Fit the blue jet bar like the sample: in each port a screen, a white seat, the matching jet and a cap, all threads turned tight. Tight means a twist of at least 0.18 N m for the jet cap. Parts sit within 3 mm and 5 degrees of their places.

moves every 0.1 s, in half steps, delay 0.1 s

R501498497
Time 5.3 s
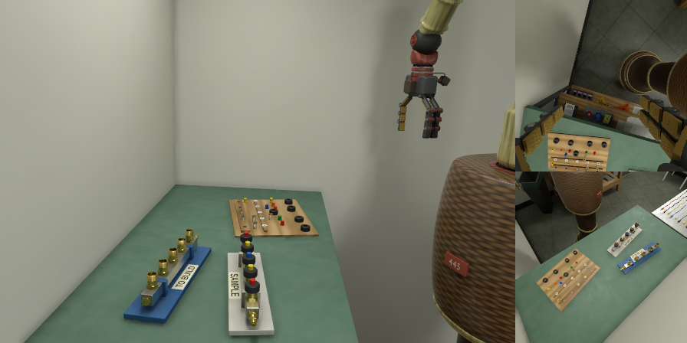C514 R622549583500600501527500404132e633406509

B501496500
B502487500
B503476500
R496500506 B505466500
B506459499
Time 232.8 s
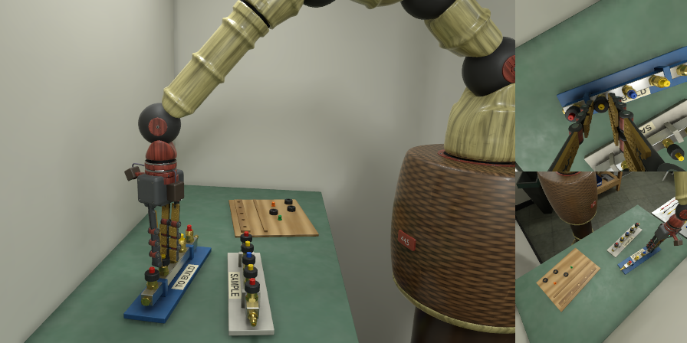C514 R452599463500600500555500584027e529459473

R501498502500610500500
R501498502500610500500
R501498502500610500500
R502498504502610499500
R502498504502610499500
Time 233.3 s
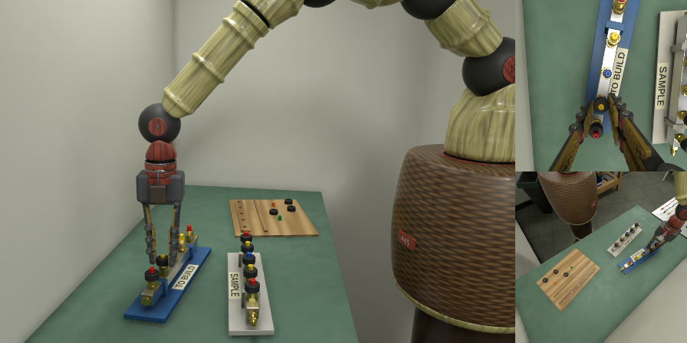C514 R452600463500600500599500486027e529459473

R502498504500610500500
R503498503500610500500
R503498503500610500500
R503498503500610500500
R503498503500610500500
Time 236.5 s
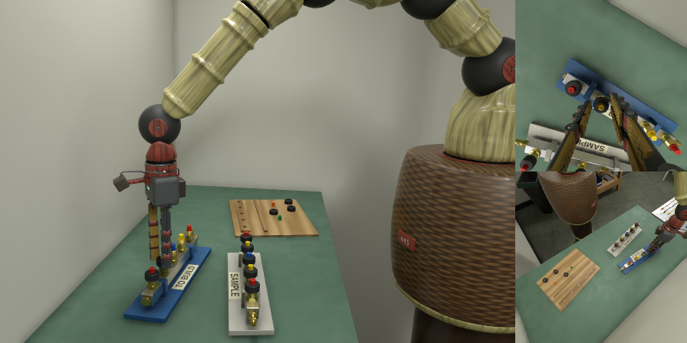C514 R452600463500600500450500587036e529459473

R503496501500392500500
R503496501497390499500
R503496501497390499500
R501496502500390500500
R501496502500390500500
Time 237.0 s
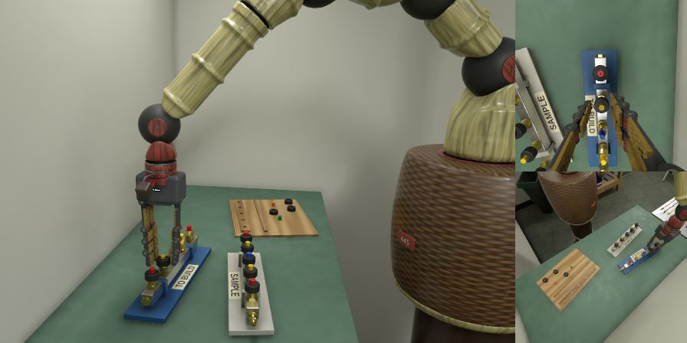C514 R452600463500600500400500504036e529459473

R503496501500390500500
R503496501498392501500
R503496501498392501500
R503496501500390500500
R503496501500390500500
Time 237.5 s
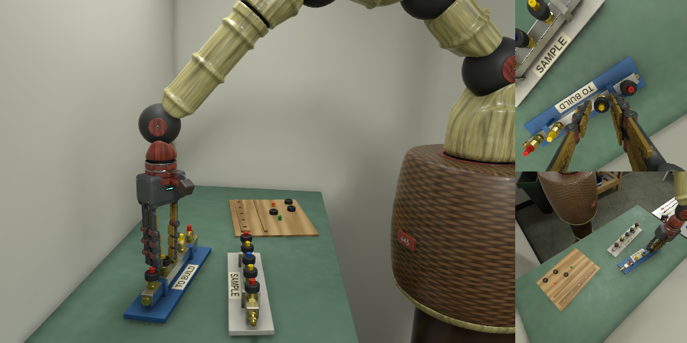C514 R452600463500600500454500411036e529459473

R500496500500390500500
R501496502500390500500
R503498501500390500500
R503496501500392500500
R502496499500392500500
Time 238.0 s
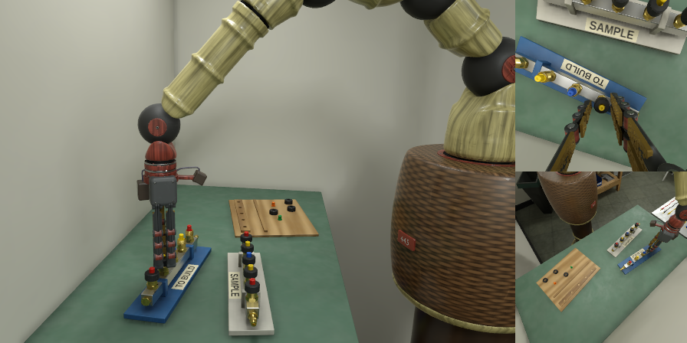C514 R452600463500600500543500410036e529459473

R502496499498390501500
R503496501498390501500
R503496501500390500500
R502496499500390500500
R502496499500392500500
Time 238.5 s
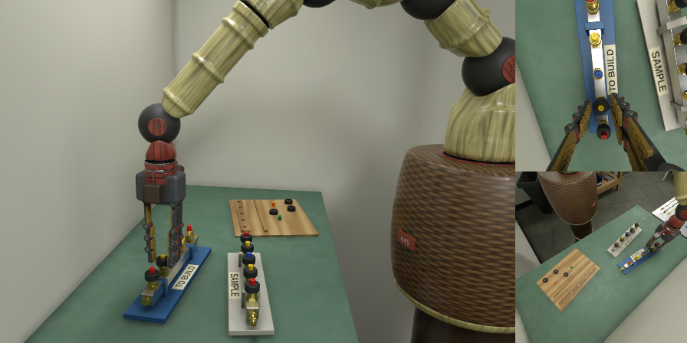C514 R452600463500600500600500491036e529459473

R503496501500392500500
R503496501500390500500
R503496501498390501500
R502496499498390501500
R503496501500390500500
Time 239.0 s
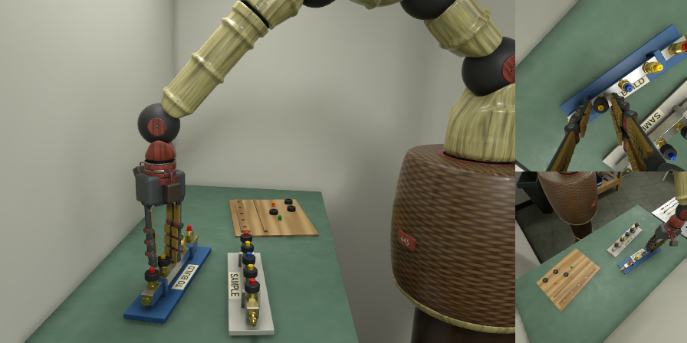C514 R452600463500600500560500580036e529459473

R503496501500416500500
R502496499500460500500
hold
hold
R503498501500500500487
hold
